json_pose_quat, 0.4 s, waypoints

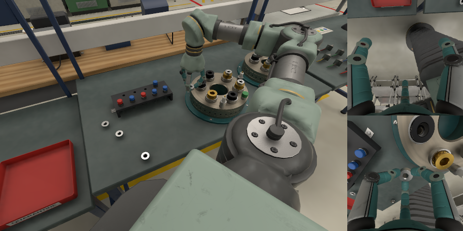R 350 -554 138, 0 1 -100, -98 21 0, 25, tips 0 -20 145, 19 11 146, -17 10 146. L 355 126 364, 0 0 -100, 0 -100 0, 142, tips 0 82 147, 71 -41 147, -71 -41 147. Base. Head -53 49. Camera 72 -65 583, 40 -53 -75, -80 -60 0
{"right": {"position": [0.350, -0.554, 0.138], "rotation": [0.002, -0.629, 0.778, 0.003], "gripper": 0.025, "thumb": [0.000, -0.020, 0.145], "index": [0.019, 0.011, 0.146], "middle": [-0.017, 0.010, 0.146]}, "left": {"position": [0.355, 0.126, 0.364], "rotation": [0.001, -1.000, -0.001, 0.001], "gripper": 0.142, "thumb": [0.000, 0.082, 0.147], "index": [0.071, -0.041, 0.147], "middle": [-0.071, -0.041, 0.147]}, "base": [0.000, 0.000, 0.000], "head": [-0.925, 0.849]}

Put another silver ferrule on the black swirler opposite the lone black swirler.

{"right": {"position": [0.349, -0.687, 0.157], "rotation": [-0.002, -0.680, 0.733, -0.002], "gripper": 0.010, "thumb": [0.000, 0.007, 0.128], "index": [-0.017, -0.009, 0.117], "middle": [0.018, -0.011, 0.118]}, "left": {"position": [0.356, 0.126, 0.364]}}
